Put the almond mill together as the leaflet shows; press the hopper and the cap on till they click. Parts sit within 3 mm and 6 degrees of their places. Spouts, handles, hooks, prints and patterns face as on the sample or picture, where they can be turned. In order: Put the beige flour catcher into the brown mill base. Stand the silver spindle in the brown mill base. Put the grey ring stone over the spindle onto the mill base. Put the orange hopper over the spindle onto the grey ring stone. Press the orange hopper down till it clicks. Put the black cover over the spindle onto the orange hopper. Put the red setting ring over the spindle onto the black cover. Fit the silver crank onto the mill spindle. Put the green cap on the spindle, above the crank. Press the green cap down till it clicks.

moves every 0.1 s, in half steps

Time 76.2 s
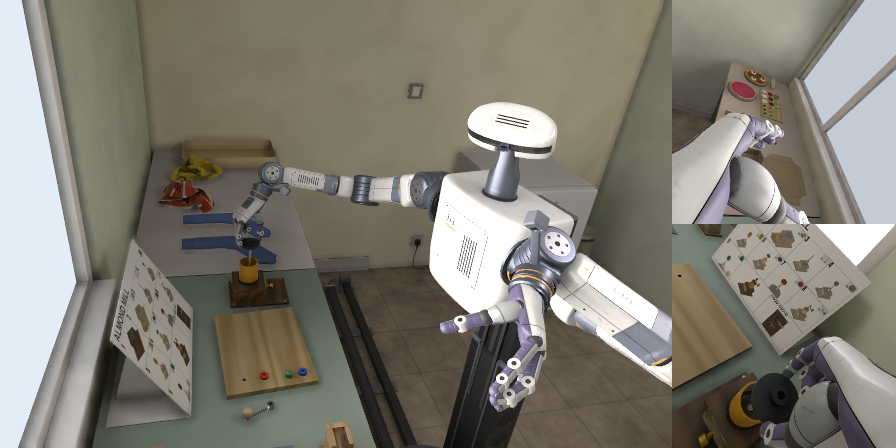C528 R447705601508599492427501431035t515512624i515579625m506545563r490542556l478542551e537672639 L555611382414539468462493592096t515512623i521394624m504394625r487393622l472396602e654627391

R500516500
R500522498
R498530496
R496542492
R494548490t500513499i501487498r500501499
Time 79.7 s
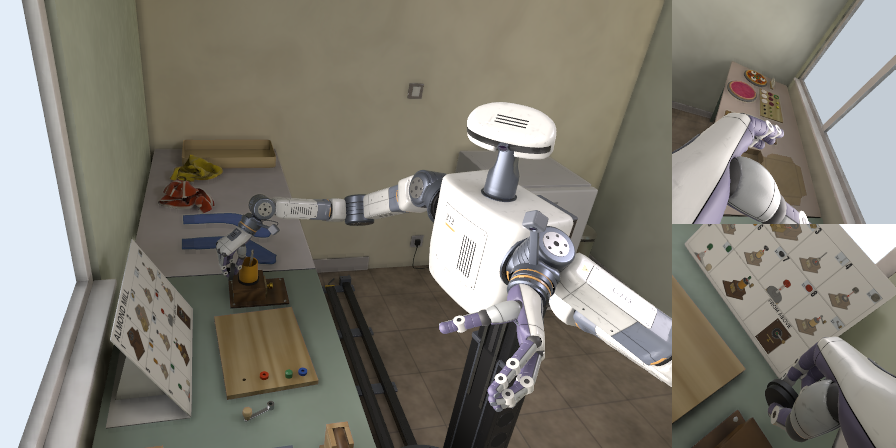C528 R438722578493600495423491437004t515532624i516558624m506545563r490543556l478542551e534685628 L555611382414539468462493592096t515512623i521394624m504394625r487393622l472396602e654627391

R559542402501508518500
R555542404503508516500
R553542404503508516500
R547542416502506514500
R538542433502506512500
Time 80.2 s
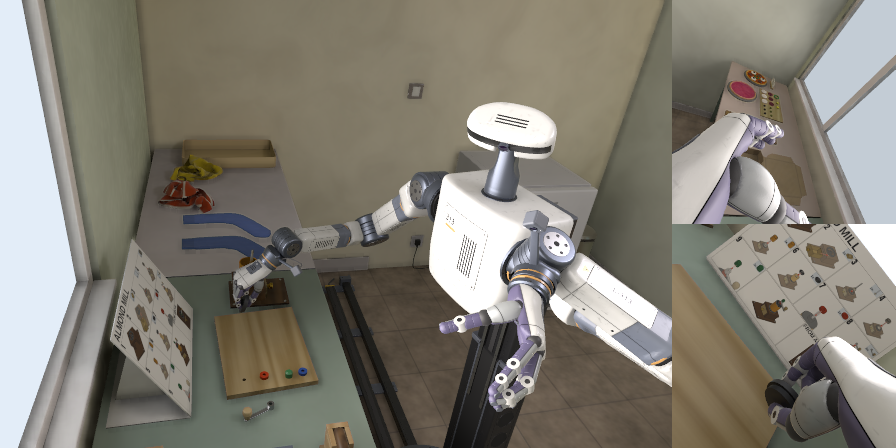C528 R451733554478598498421481442004t515532624i516558624m506545563r490543556l478542551e545699620 L555611382414539468462493592096t515512623i521394624m504394625r487393622l472396602e654627391

R525544459
R513542480
R502534496
R500522500
R500510502500500502500
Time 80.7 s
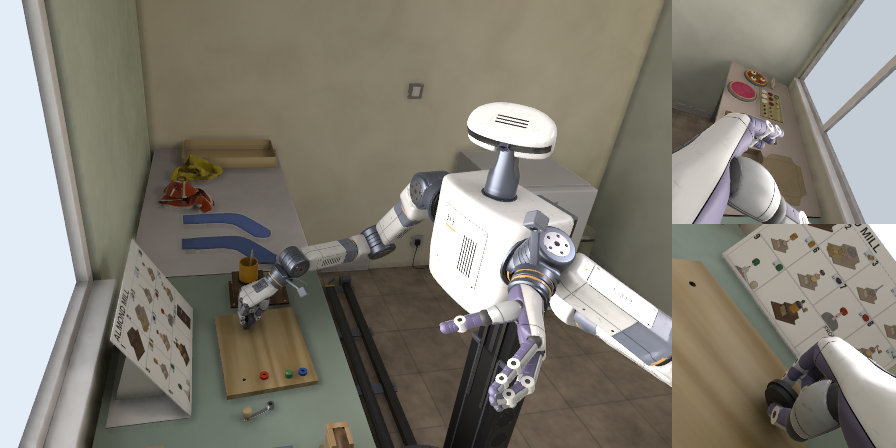C528 R454741549476597499420480443004t515532624i516558624m506545563r490543556l478542551e549705615 L555611382414539468462493592096t515512623i521394624m504394625r487393622l472396602e654627391

hold
hold
hold
hold
R498500500t501504499i501496499
Rt500499500i500500501
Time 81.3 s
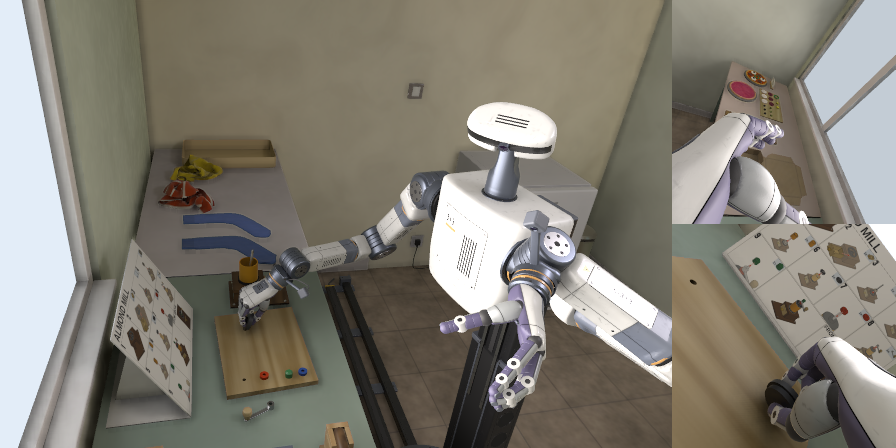C528 R454742549475597499420479443004t515532624i516558624m506545563r490543556l478542551e550705615 L555611382414539468462493592096t515512623i521394624m504394625r487393622l472396602e654627391

R496500496t500498500i500502500
R494498492t500496500i500504500
R496498492t500489500i499512500m500500502r500499502l500499501
R500500494t500476500i499526500m500497504r500498506l501498505
R504502494t500474501i499528501m500500505r500499504l500499503
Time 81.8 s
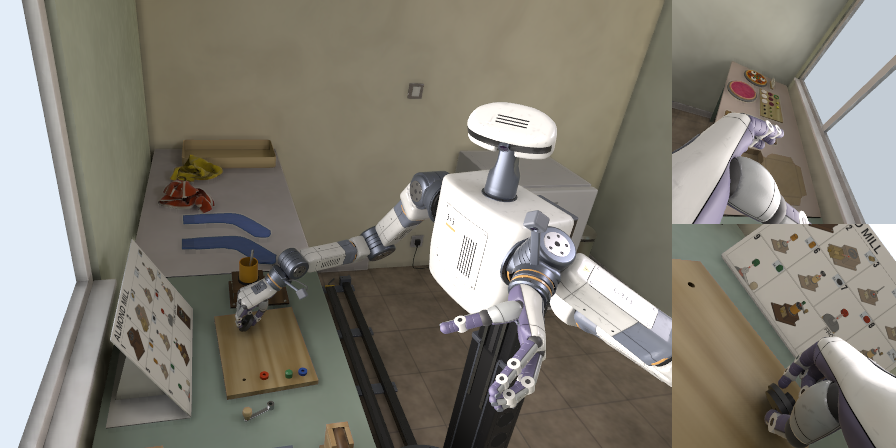C528 R453742548475597499420479443022t515520624i515571625m506544565r490541558l478541553e549705614 L555611382414539468462493592096t515512623i521394624m504394625r487393622l472396602e654627391

R504502496t500482500m500500506r500499503l501499505
R504502496t500492500m500500506r500499505l500499504
R506504496m500500506
R506502494r500500504l500499502
R508502496l501500501
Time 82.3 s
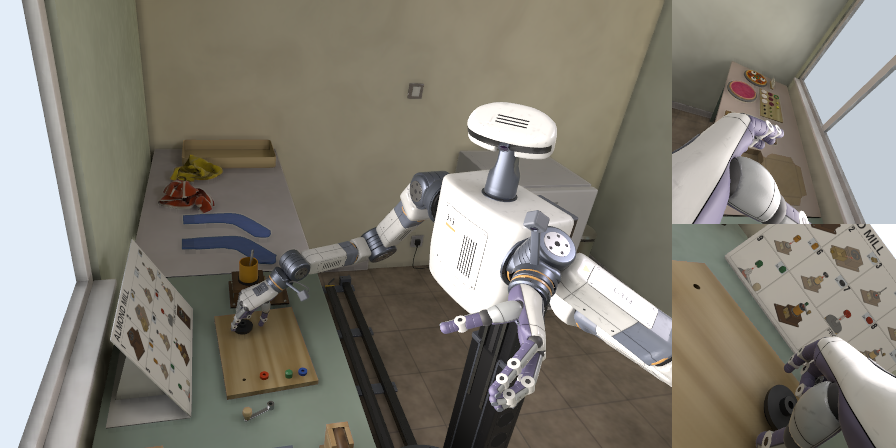C528 R455742547475597499420479443050t515502624i515591626m506543573r490540564l478539559e550706613 L555611382414539468462493592096t515512623i521394624m504394625r487393622l472396602e654627391

R508502496r500500501
R510502496
R510500496
R512502496
R514502496
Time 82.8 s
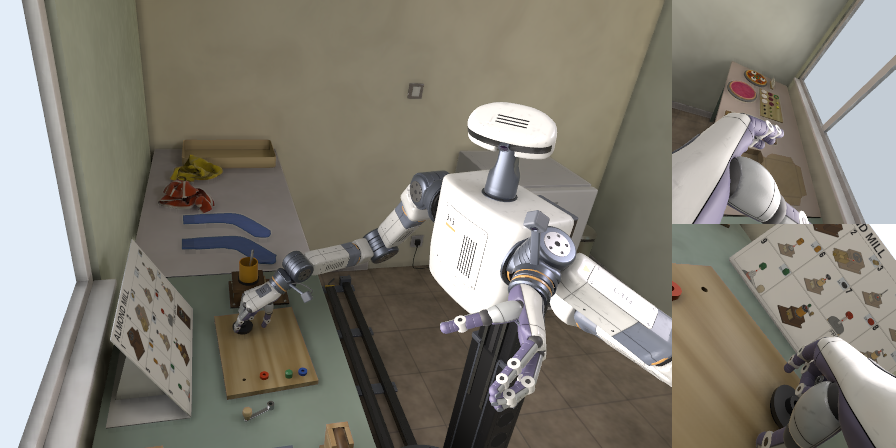C528 R457743546475597499420479443051t515502624i515591626m506544574r490540566l479539559e551707613 L555611382414539468462493592096t515512623i521394624m504394625r487393622l472396602e654627391

R516502499
R512496500
R506486500
R502470500
R502456500
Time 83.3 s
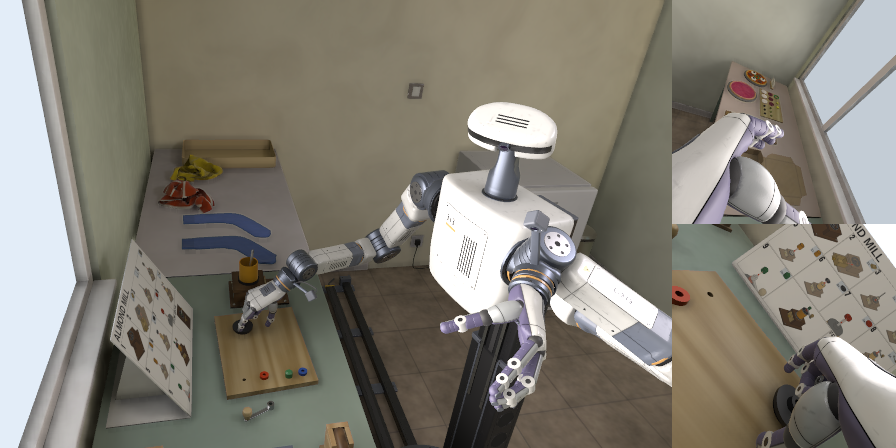C528 R460740545475597499420479443051t515502624i515591626m506544574r490540566l479539559e553707614 L555611382414539468462493592096t515512623i521394624m504394625r487393622l472396602e654627391

R500446500
R496444500
R496454500
R498472500
R498488500
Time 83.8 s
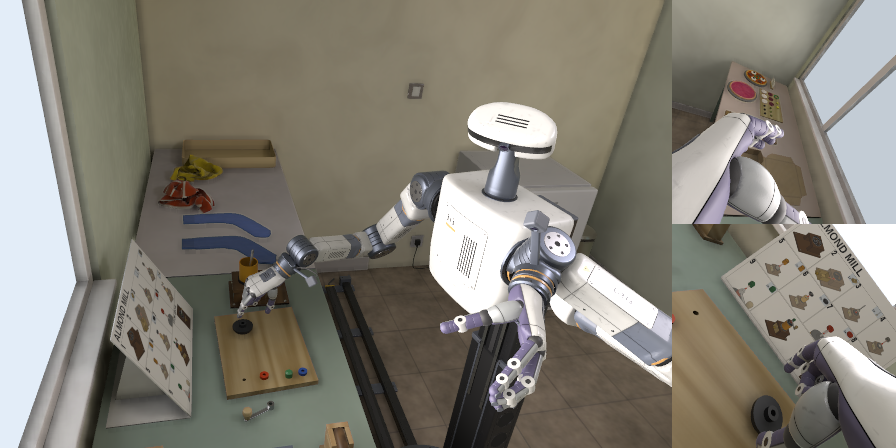C528 R460729545475597499420479443051t515502624i515591626m506544574r490540566l479539559e549704616 L555611382414539468462493592096t515512623i521394624m504394625r487393622l472396602e654627391

hold
hold
hold
R500502504496506498500
R498504508488516496500
R493508516476528491500
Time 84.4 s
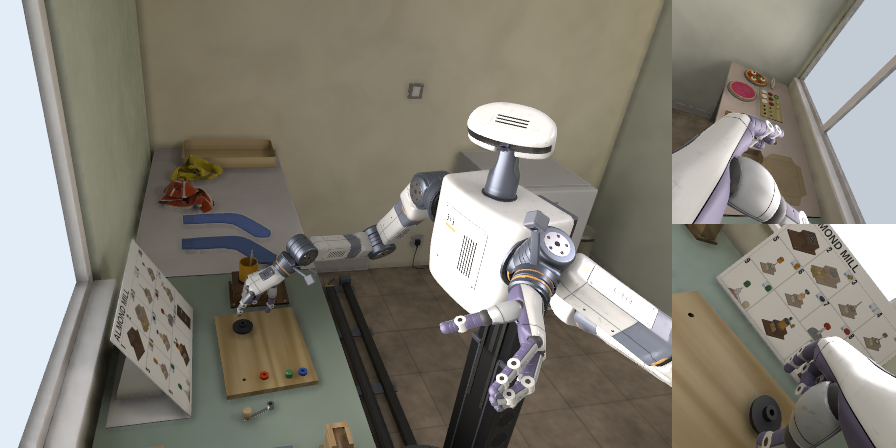C528 R459728546476597497417478448051t515502624i515591626m506544574r490540566l479539559e550705615 L555611382414539468462493592096t515512623i521394624m504394625r487393622l472396602e654627391

R491512522464540489500e543532465
R491516528458548487500e550538456
R491518528457550484500e550536450
R491518528457550484500e544534445
R491516528458550487500
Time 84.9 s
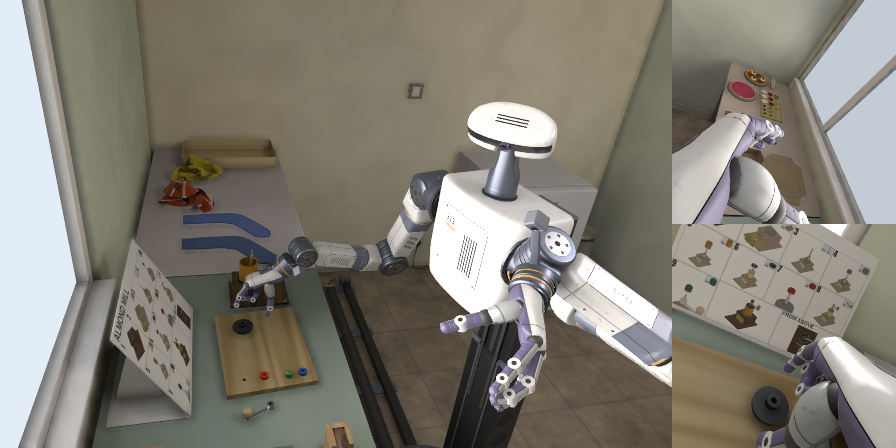C528 R457732551482594471403478492051t515502624i515591626m506544574r490540566l479539559e561713604 L555611382414539468462493592096t515512623i521394624m504394625r487393622l472396602e654628391

R491518528458550487500
R491516528458550487500
R493516526460546487500
R495514520466540489500e517510459
R496510514476528491500e509504484
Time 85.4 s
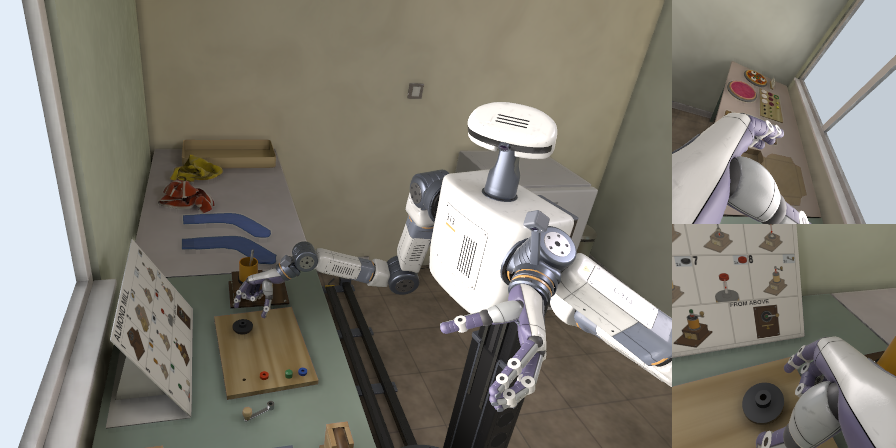C528 R455736557475582448407495537051t515502624i515591626m506544574r490540566l479539559e569719590 L555611382414539468462493592096t515512623i521394624m504394625r487393622l472396602e654627391

R498506510486518496500e504500500
R498504506494508498500
hold
hold
hold
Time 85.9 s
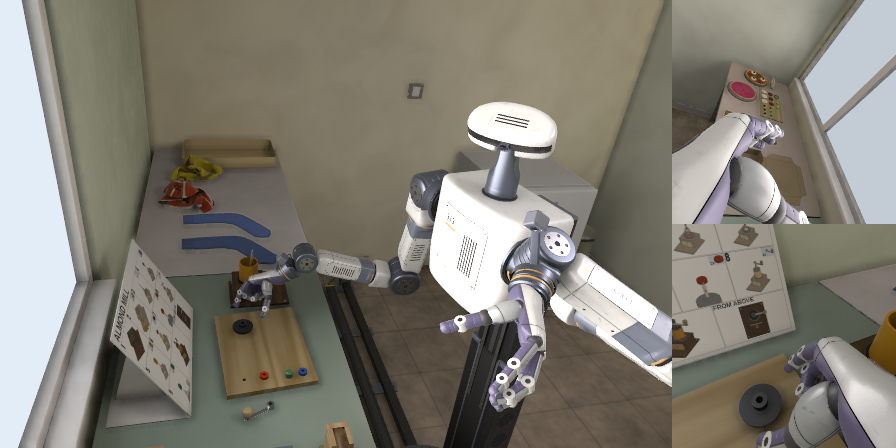C528 R454737558473579445410500545051t515502624i515591626m506544574r490540566l479539559e569719590 L555611382414539468462493592096t515512623i521394624m504394625r487393622l472396602e654628391

R498506494e498498504
R494514488e494498508
R489526480e490498508
R487536474t500505500i500496500e488500496
R487536476e492502488
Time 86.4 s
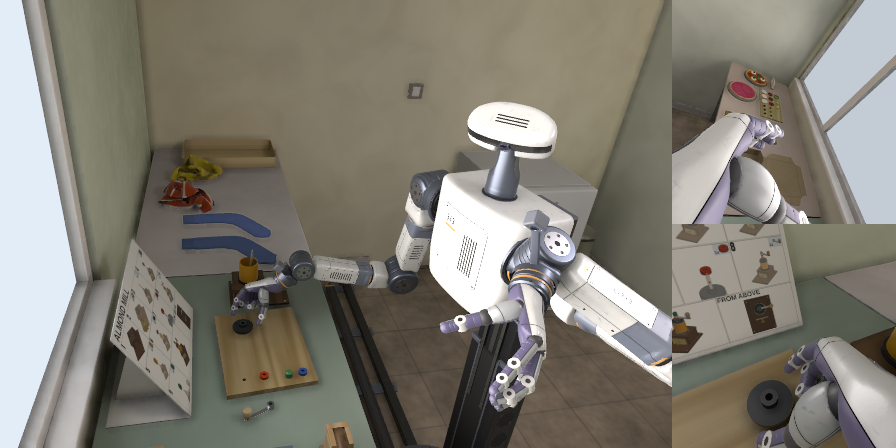C528 R452742554473579445410500544047t515504624i515589626m506544574r490540566l479539559e567719591 L555611382414539468462493592096t515512623i521394624m504394625r487393622l472396602e654627391

R491532480t500505500i500496500
R494522488i500498500
R498512494t500507500i500493500m500500498r500500498l500500499
R500506498t500502500i500498500m500499500r499500500l500500501
Rt500506500i500494500m500500499r500500499l500500499
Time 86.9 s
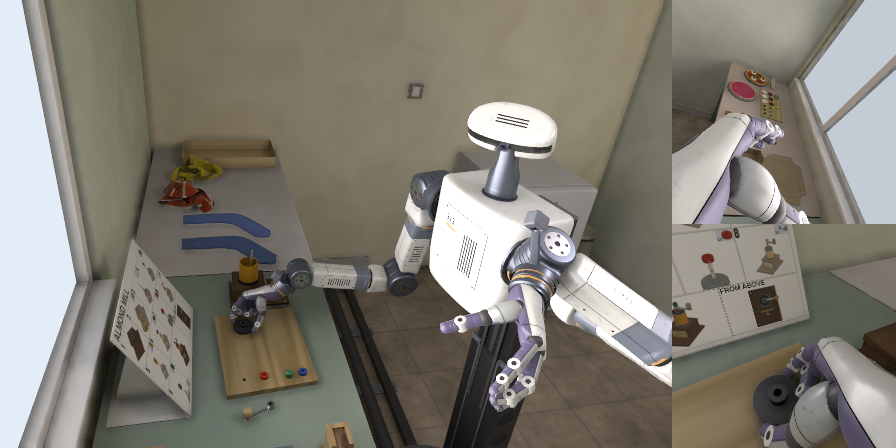C528 R451746552473579445410500544038t515510624i515583626m506543573r490540565l479539559e567719588 L555611382414539468462493592096t515512623i521394624m504394625r487393622l472396602e654627391

Rt500497500i500503500m500500501r500500501l500500501
Rt500504500i500496500
Rt500502500i500497500
Rt500507500i500492500m500500499r500500499l500500499
Rt500511499i501489499m500500497r500500497l501500497
hold
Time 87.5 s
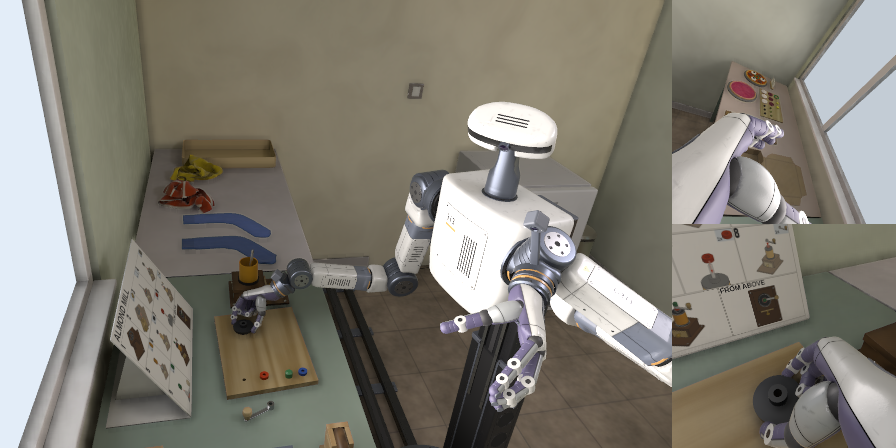C528 R451746552473579445410500544035t515512625i515581626m506544572r490540564l479539558e567719588 L555611382414539468462493592096t515512623i521394624m504394625r487393622l472396602e654628391

R500494500t500513499i501488499m500500497r500500497l501501497
R500488500m500500497r500500497
R500472500m500500497l500500498
R500460500t501512499m500500497r500500497l500500498
R500458500
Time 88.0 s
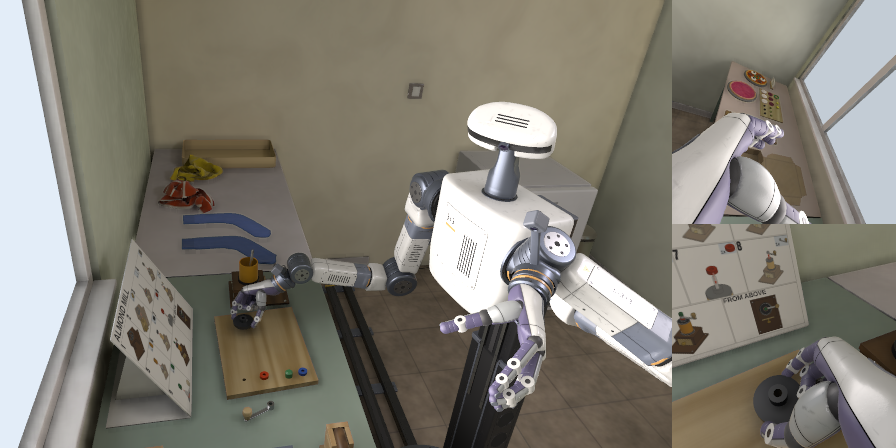C528 R451740552473579445410500544035t515512625i515581626m506544568r490540560l479540554e566719588 L555611382414539468462493592096t515512623i521394624m504394625r487393622l472396602e654628391

R500470500m500500497r500501497l500501498
R500484500
Rm500500497l500501498
Rr499501498l500501498
hold
Rm500501499r500501499
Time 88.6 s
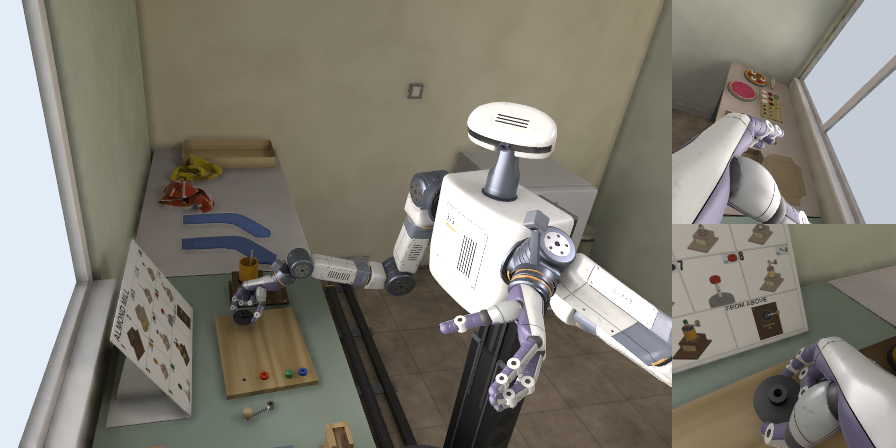C528 R451737552473579445410500544035t515512625i515581626m506544564r490541556l478542551e565719589 L555611382414539468462493592096t515512623i521394624m504394625r487393622l472396602e654628391

R500494504
R500484512500502500500t502512499r500502500
R501464524500504500500
R501444538500506500500
R500424548500506500500
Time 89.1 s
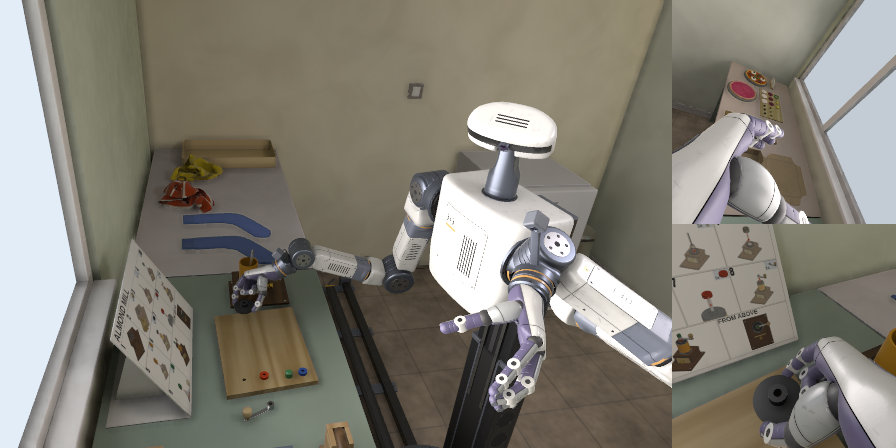C528 R451729557471579446412500547035t516512625i515580626m506545563r490543556l478542551e564718591 L555611382414539468462493592096t515512623i521394624m504394625r487393622l472396602e654628391

R500414554500508500500
R500410558500508500500
R500412560500508500500e473482539
R500420564500508500500
R500432570500508500500
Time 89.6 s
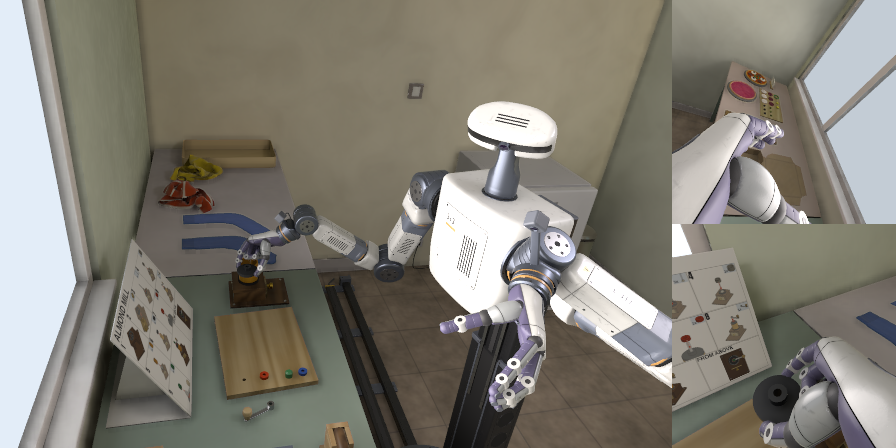C528 R451708573467579448415500553035t516512625i515580626m506545563r490543556l478542551e558714599 L555611382414539468462493592096t515512623i521394624m504394625r487393622l472396602e654628391

R501450578500508500500
R501466588500508500500t499512499
R501482594500508500500
R501496594500508500500
R499508574
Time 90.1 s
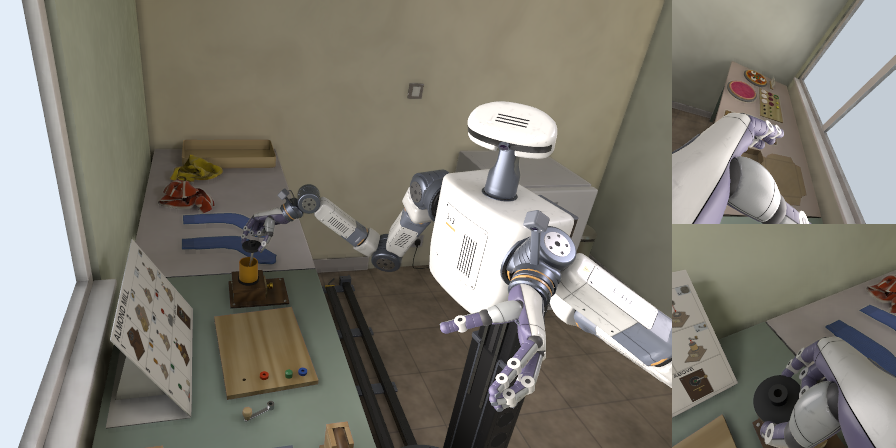C528 R451702595464579450419500559035t514512625i515581626m506545563r490543556l478542551e558711608 L555611382414539468462493592096t515512623i521394624m504394625r487393622l472396602e654628391

R501516542
R499516516500502500500
R500510502
Rt502512499
hold
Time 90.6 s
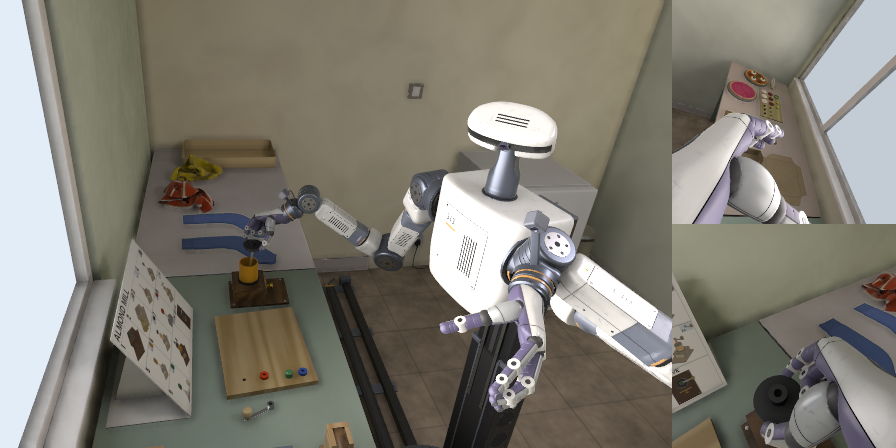C528 R451704599463579450420500560035t514512625i515581626m506545563r490543556l478542551e560710610 L555611382414539468462493592096t515512623i521394624m504394625r487393622l472396602e654628391

hold
R500504498
R500510498
R500512498
R500510500
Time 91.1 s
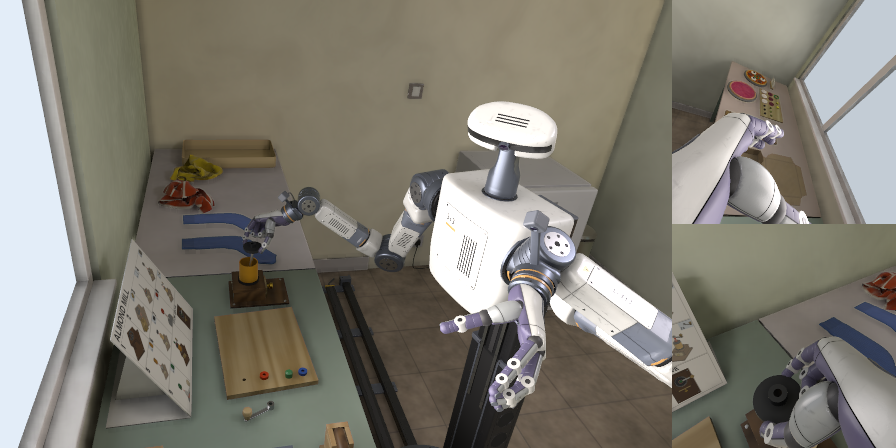C528 R451706598463579451420500560035t515512625i515581626m506545563r490543556l478542551e561711609 L555611382414539468462493592096t515512623i521394624m504394625r487393622l472396602e654628391

R500508500
R502508500
R502506500
R500502500
hold
hold
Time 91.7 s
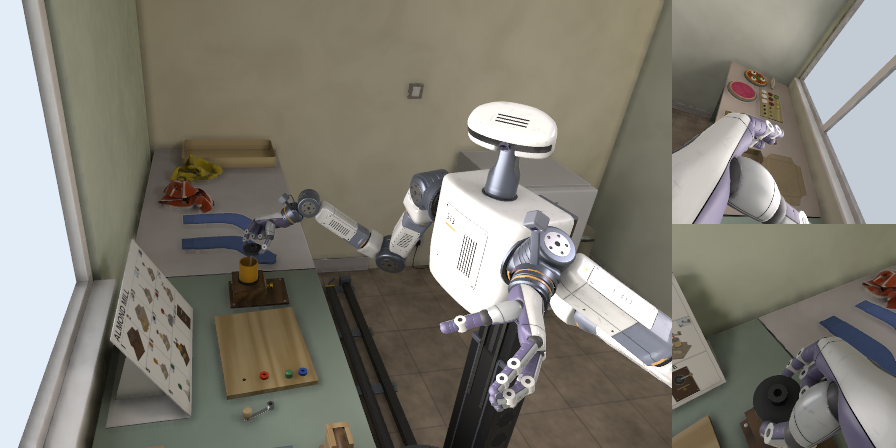C528 R451708598463579451420500560035t515512625i515581626m506545563r490543556l478542551e561711609 L555611382414539468462493592096t515512623i521394624m504394625r487393622l472396602e654628391

R496504502
R492506502
R488508504
R486506504
R488504504
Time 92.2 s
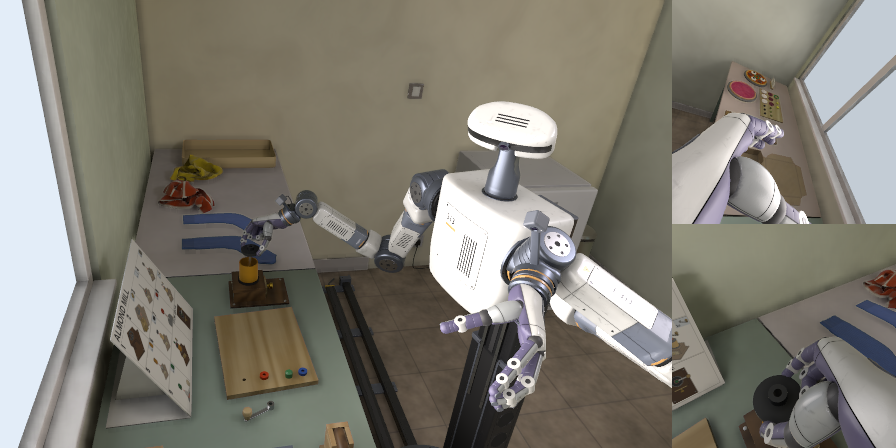C528 R449709599463579450420500560035t515512625i515581626m506545563r490543556l478542551e560711608 L555611382414539468462493592096t515512623i521394624m504394625r487393622l472396602e654628391

R492502502
R496502502
hold
R500498500
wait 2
R500504500
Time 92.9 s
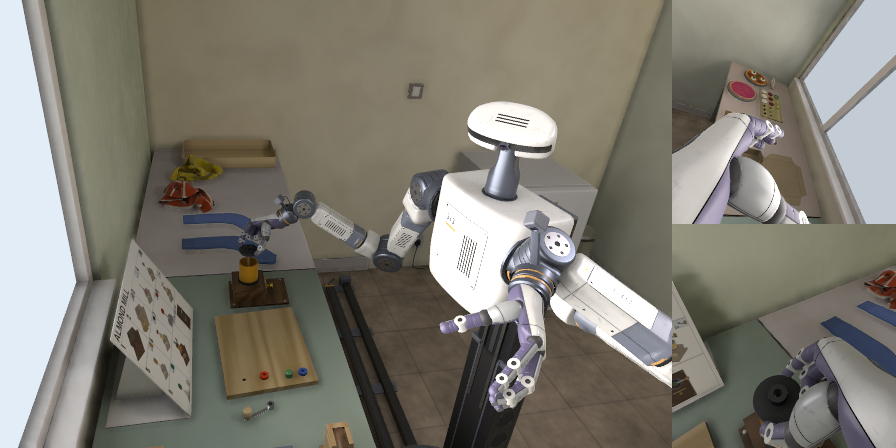C528 R448709599463579451420500560035t515512625i515581626m506545563r490543556l478542551e559711608 L555611382414539468462493592096t515512623i521394624m504394625r487393622l472396602e654628391

R500510500
R500520500
R502526500
R502528500
R500526500
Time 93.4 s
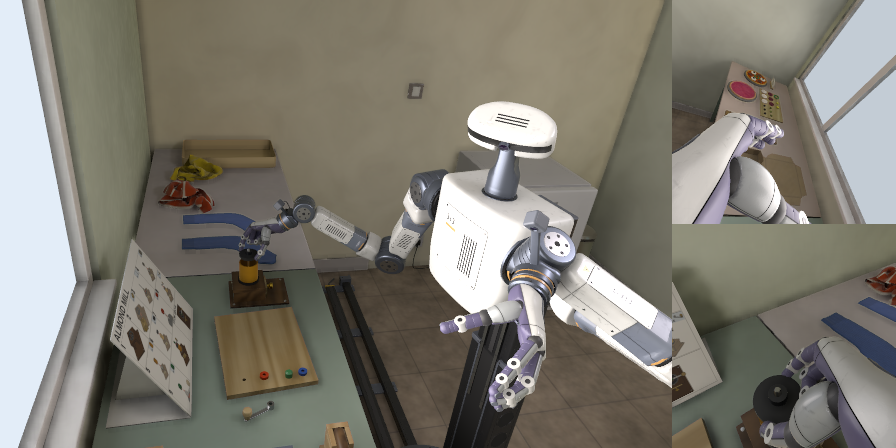C528 R448714599463579451420500560035t515512625i515581626m506545563r490543556l478542551e561712607 L555611382414539468462493592096t515512623i521394624m504394625r487393622l472396602e654628391

R500518500
R500510500
R500504500
hold
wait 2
R500502500
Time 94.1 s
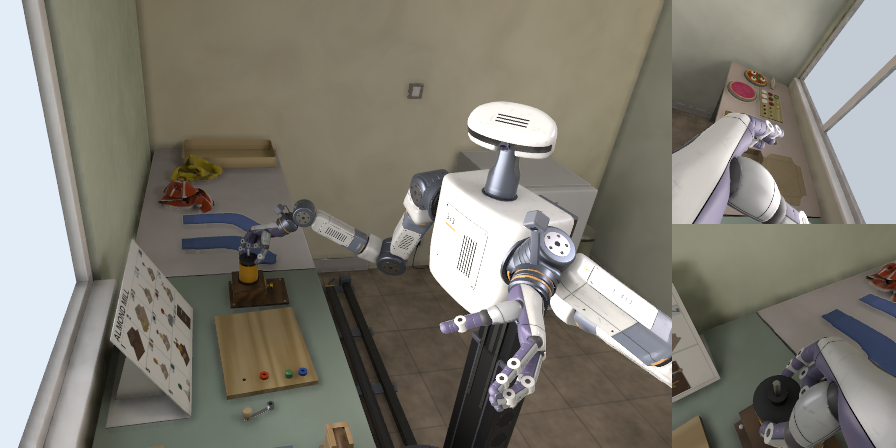C528 R448717599463579451420500560035t515512625i515581626m506545563r490543556l478542551e562712607 L555611382414539468462493592096t515512623i521394624m504394625r487393622l472396602e654628391

R500504500
R500506500
R500508500t500512499
R500512500
R500512500
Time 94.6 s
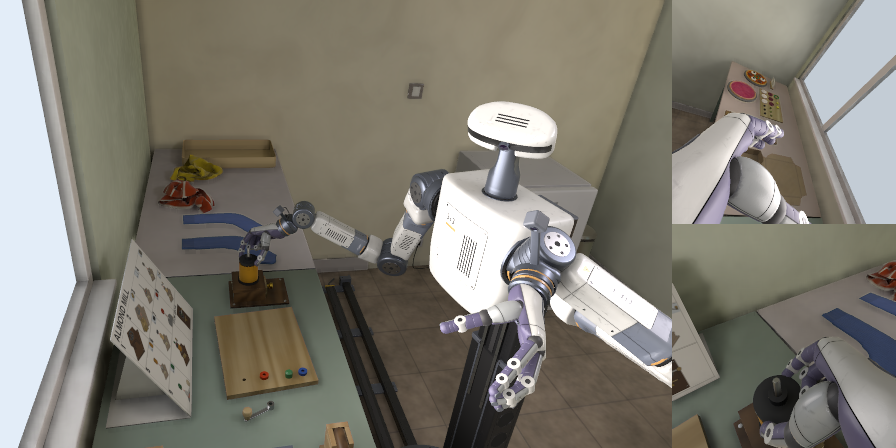C528 R448719599463579451420500560035t515512625i515581626m506545563r490543556l478542551e563713606 L555611382414539468462493592096t515512623i521394624m504394625r487393622l472396602e654628391

R502508500
hold
hold
hold
Rt500511499i501490499
Rt500503501i500499501m500500501
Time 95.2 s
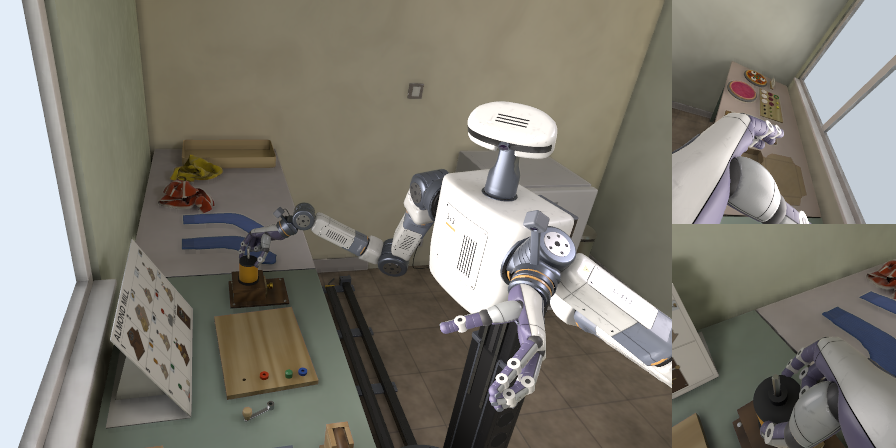C528 R448720599463579451420500560035t514512625i515581626m506545563r490543556l478542551e563713606 L555611382414539468462493592096t515512623i521394624m504394625r487393622l472396602e654628391

Rt501494501i500510501m500499505r500499502l500500501
Rt501481500i500522499m500500507r500498506l501498503
Rt500478498m500501507r500498508l500499504
Rt500483497i500513497m500500506l501498506
Rt500491498i500505499m500499505r500499505l500500504
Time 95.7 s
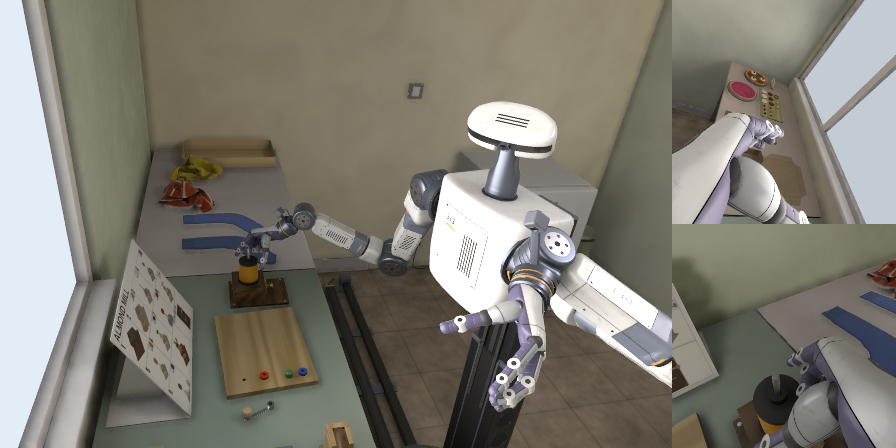C528 R448720599463579451420500560067t515491624i515602625m506544572r490541564l479540556e563713606 L555611382414539468462493592096t515512623i521394624m504394625r487393622l472396602e654628391

Rr500500502l500500503
Rr500500501l500500502
hold
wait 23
R498488500
R500470500
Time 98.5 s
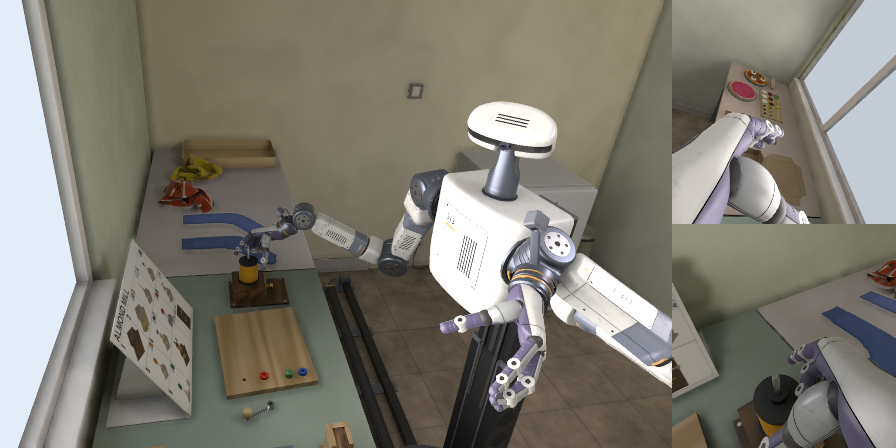C528 R448719599463579450420500560071t515488623i515605624m506544574r490541566l479539559e563713606 L555611382414539468462493592096t515512623i521394624m504394625r487393622l472396602e654628391

R500440498
R502422494502498500500t500511502i500490502
R505422474504496498500t500516500i500482497
R512440452506496496500t500515499i500483496
R519468425508494494500t500510494i500486487e476496499
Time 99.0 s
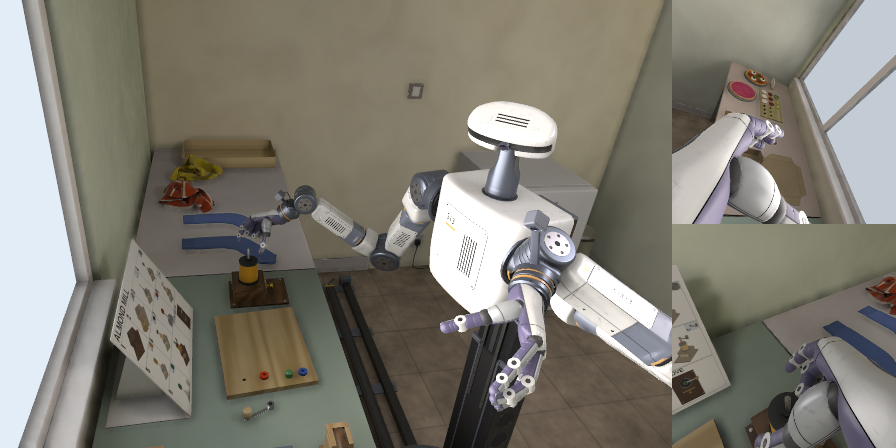C528 R449703594465580452419500558048t515502624i515588622m506544575r490541566l479539559e556710609 L555611382414539468462493592096t515512623i521394624m504394625r487393622l472396602e654628391

R523490405510490492500t500510488i501488485e482500491
R526508397512488490500t500511485i501489489
R526520397514488490500t501512488i501492495
R525534401514490492500t500505493i500497499
R523540403512490492500t500503497i500498499
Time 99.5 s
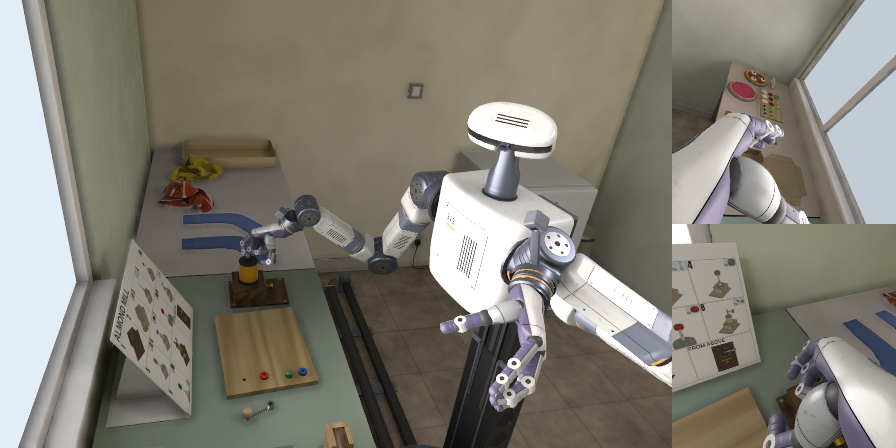C528 R456706570475588459414499551025t516518607i516573608m506544575r490541566l479539559e553712604 L555611382414539468462493592096t515512623i521394624m504394625r487393622l472396602e654627391

R523546403512490492500t500502499
R525550405514488494500t500503499i500497499m500500499r500500499
R525554405514488494500t501503500i500499500m500500499r500499500
R525554405514490492500t500501500i500498500
R523552405514490492500t501501501i500501501m500500501r500500501e492510456
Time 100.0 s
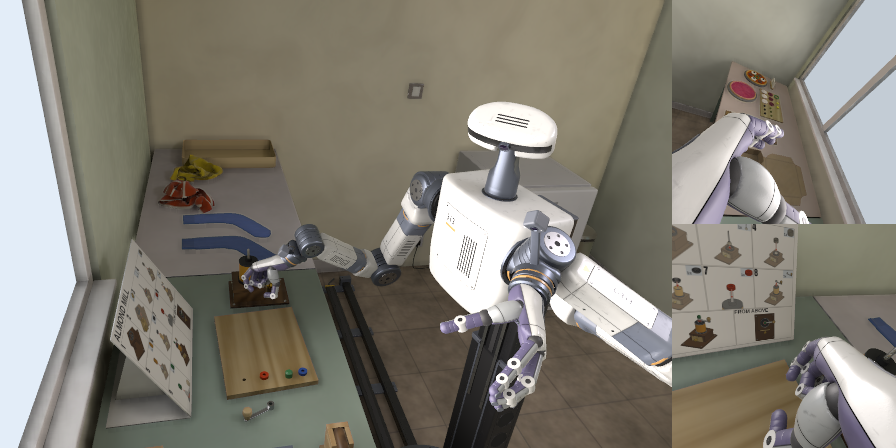C528 R462719546483593468410499543021t516521606i517571607m506544574r490540566l479539559e553715593 L555611382414539468462493592096t515512623i521394624m504394625r487393622l472396602e654627391

R523552403514490494500t500501500m500500501
R523554405514490494500
R525554405514488492500
R525554405514488492500e488502448
R523552405512490492500e473494461
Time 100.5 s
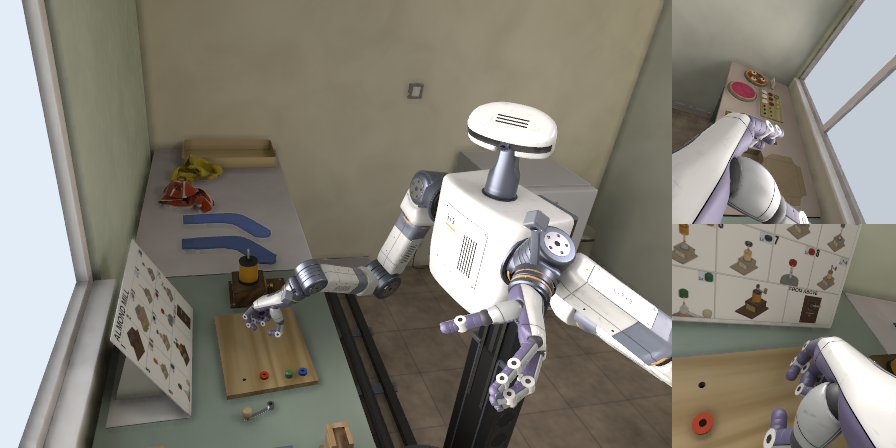C528 R468731525490597478406499535020t517522606i517572608m506544575r490540566l479539559e551717579 L555611382414539468462493592096t515512623i521394624m504394625r487393622l472396602e654627391

R521546417510492494500e465490473
R518540429510492496500e461488481
R514528450508494496500e473492483
R507516470
R504508486500498498500
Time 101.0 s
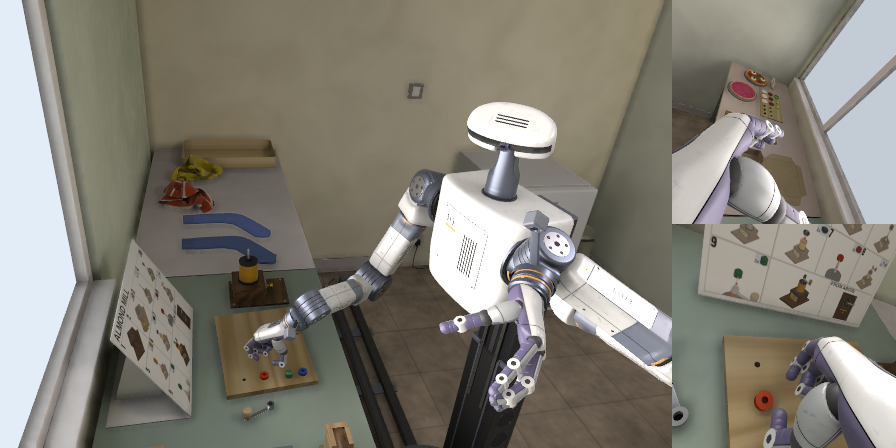C528 R473741507496599487404500529020t517522606i517572608m506544575r490540566l479539559e543715574 L555611382414539468462493592096t515512623i521394624m504394625r487393622l472396602e654627391

hold
hold
hold
hold
hold
R498514498e490494508
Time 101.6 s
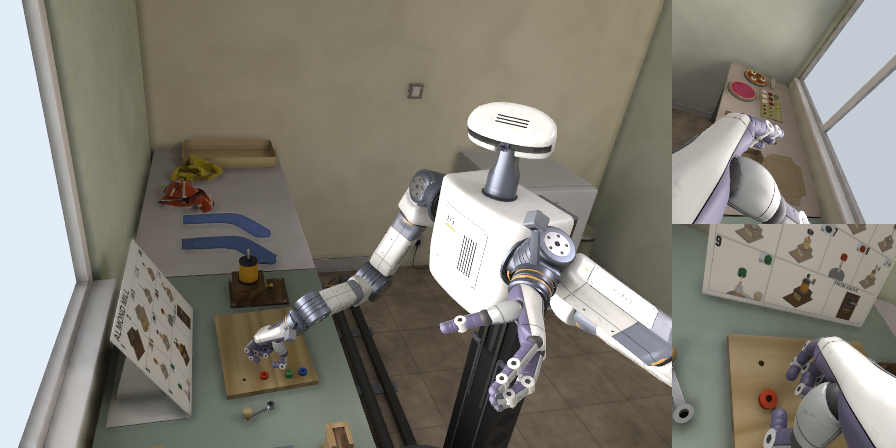C528 R473741506496599486404500528020t517522606i517572608m506544575r490540566l479539559e544715573 L555611382414539468462493592096t515512623i521394624m504394625r487393622l472396602e654627391

R498530496t501505500i501495500e481492515
R496540496e488494512
R496542494500500500500i500495500
R498534496t500501500i500499500
R500522496i500498499m500500499r500500499
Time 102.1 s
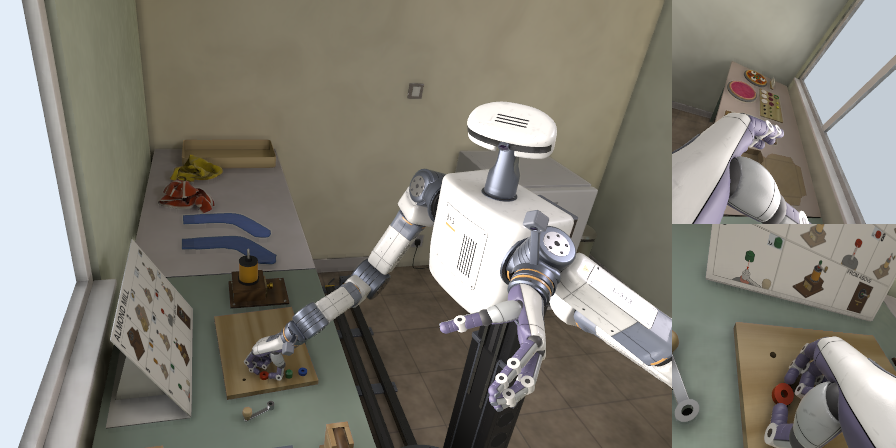C528 R472751505496599487404500529013t517527606i517567608m506544575r490540566l479539559e542714575 L555611382414539468462493592096t515512623i521394624m504394625r487393622l472396602e654628391

Rt500501500i500499500m500500499r500500499
R500502500t500500499i500498499
Rt500502499i500495499m500500497r500500497l500500498
Rt500502499
R500500500m500500497r500500497l501500497
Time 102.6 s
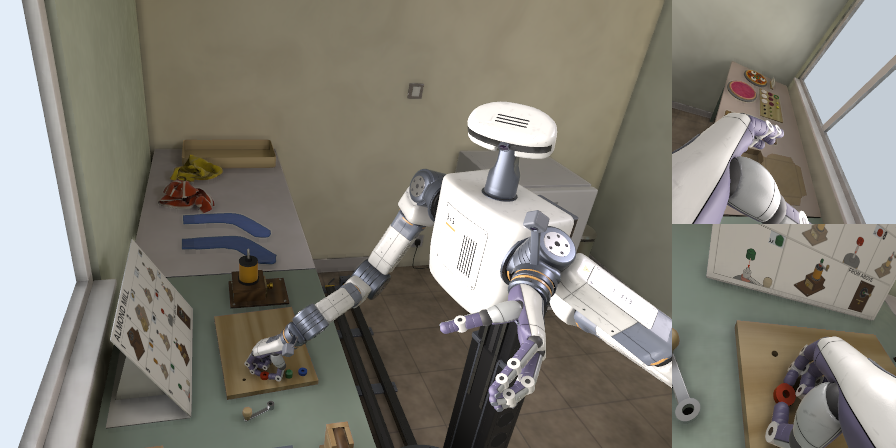C528 R472751505496599487404500529010t517528605i518563607m506543571r490540563l478540558e542714575 L555611382414539468462493592096t515512623i521394624m504394625r487393622l472396602e654628391

R500496500t500503500i500497499m500500497r500500497
R500488500m500500497l501501498
R500472500t500501500i500497500m500500497r500500497l500500498
R500460500r500501498l500501498
R500462500
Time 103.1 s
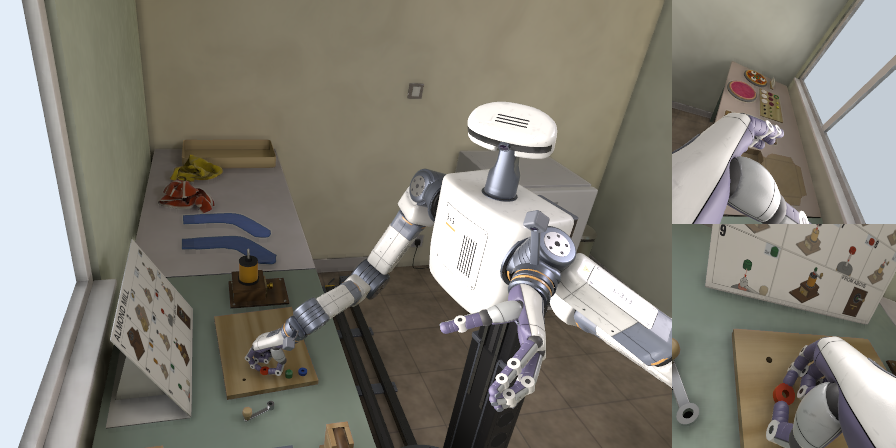C528 R472745505496599487404500529009t517529606i518563608m506544567r490541560l479540554e541714575 L555611382414539468462493592096t515512623i521394624m504394625r487393622l472396602e654628391

R500472500r500501500
R500484500m500500501l500500501
R500494500
hold
hold
R496494512500502500500
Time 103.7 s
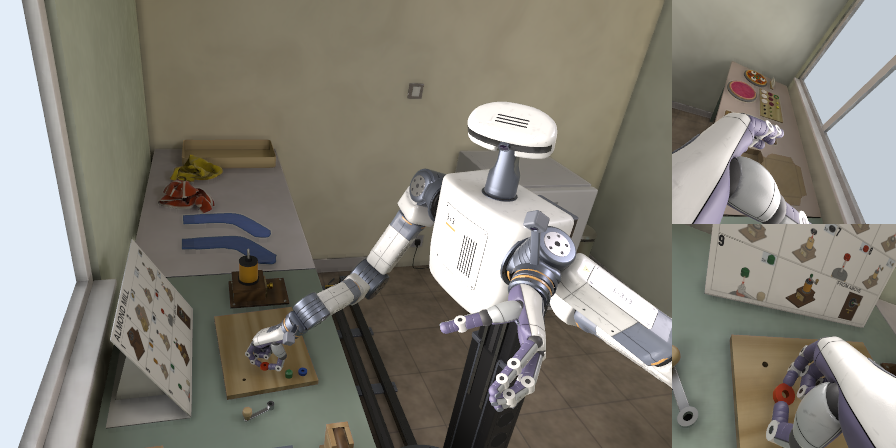C528 R472742505496599487404500529009t517529606i518563608m506544568r490541560l478541555e541714574 L555611382414539468462493592096t515512623i521394624m504394625r487393622l472396602e654628391

R493486528
R486472554500506500500e491494538
R479462575500508500500
R475452591500510500500
R475450597500510500500
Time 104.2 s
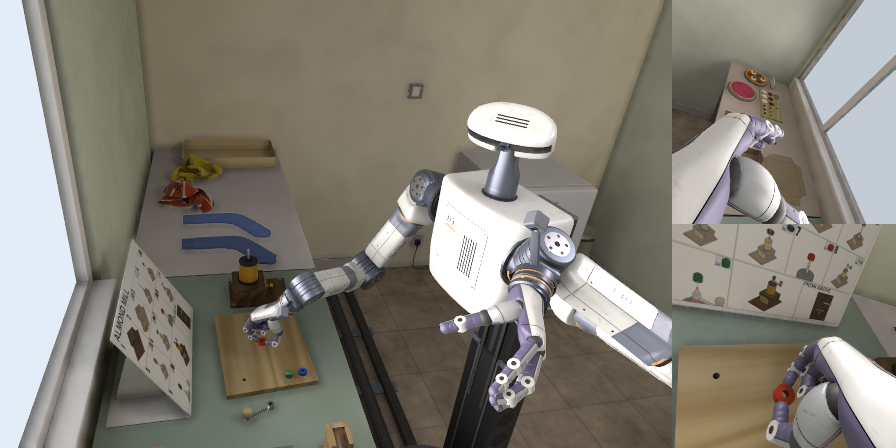C528 R468734522495599487406500535009t517529606i518563608m506544568r490541560l478541555e539712584 L555611382414539468462493592096t515512623i521394624m504394625r487393622l472396602e654628391

R475450597500510500500
R473450597502512500500e490480560
R473450597502512500500
R473450597500510500500
R475450597500510498500
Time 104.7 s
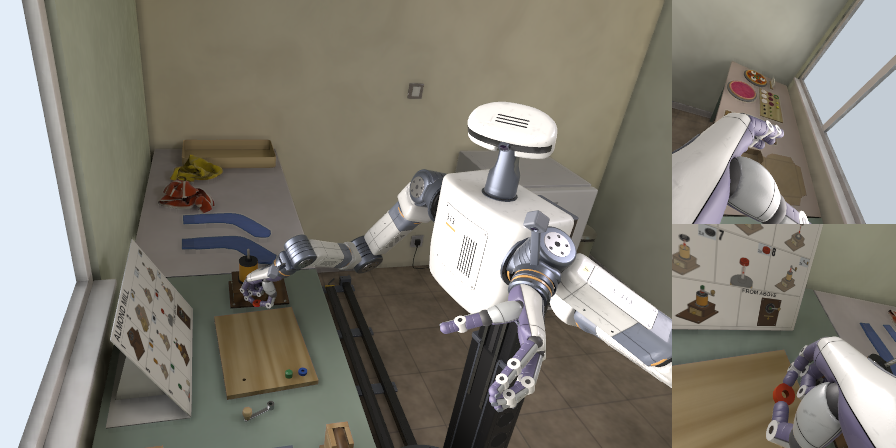C528 R461721546494599487410500543009t517529606i518563608m506544568r490541560l478541555e537707598 L555611382414539468462493592096t515512623i521394624m504394625r487393622l472396602e654628391

R475450597500510500500
R473450599500512500500
R473452599502512500500e492470552
R473456599502512500500e494468552
R473464599502510500500
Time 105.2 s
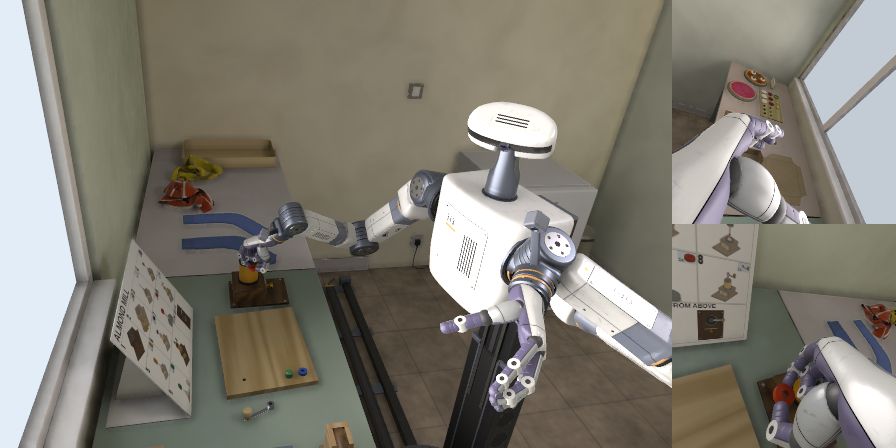C528 R454709572493599488414500552009t517529606i518563608m506544568r490541560l478541555e536700611 L555611382414539468462493592096t515512623i521394624m504394625r487393622l472396602e654628391

R473474601500510500500
R472484605500510500500
R472494605500512500500
R475502595502510500500
R484512563
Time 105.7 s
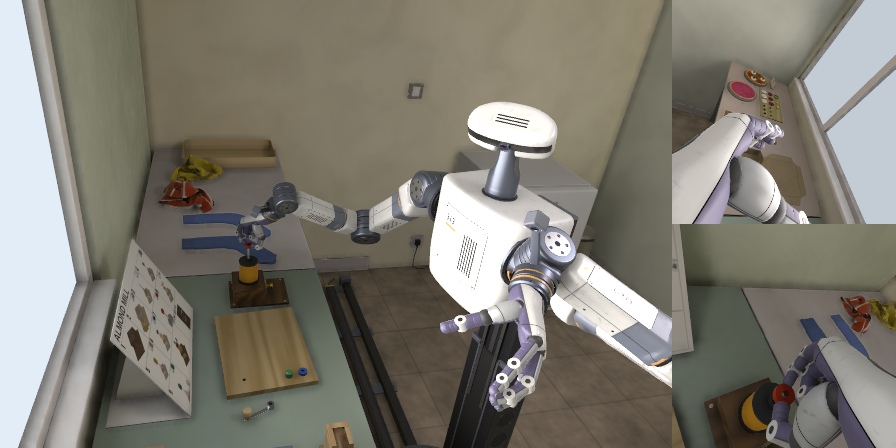C528 R448707597492599489419500559009t517529606i518563608m506544568r490541560l478541555e539695621 L555611382414539468462493592096t515512623i521394624m504394625r487393622l472396602e654628391

R491518532500504500500
R498516506500502500500
R500506500
hold
hold
hold
